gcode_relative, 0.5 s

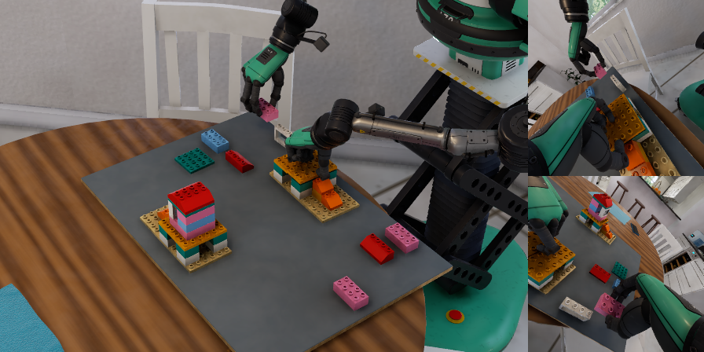R 433 -223 96, -1 0 -100, 100 1 -1, 26, tips 15 26 124, 23 68 125, 6 67 125, -10 43 56, -22 41 51. L 464 -13 62, 0 -1 -100, 6 100 -1, 22, tips 17 -21 106, 17 -71 107, 6 -45 63, -10 -43 56, -22 -42 51. Base. Camera 1376 1079 1162, -46 -64 -62, -81 58 1

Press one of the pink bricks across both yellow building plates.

T1 G91 G1 X0.0 Y0.0 Z0.0 A0.0 B0.0 C0.0 S11.7
T1 M100 (thumb) 0.0 -5.3 2.0
T1 M100 (index) 0.1 2.8 0.2
T1 M100 (middle) 0.6 3.0 1.2
T2 G91 G1 X0.3 Y-0.2 Z16.5 A0.0 B0.0 C0.0 S44.3
T2 M100 (thumb) -1.4 15.0 15.8
T2 M100 (index) -1.4 -16.0 17.7
T2 M100 (middle) 0.0 1.3 9.4
T2 M100 (ring) 0.1 1.1 4.1
T2 M100 (little) -0.1 2.1 6.6
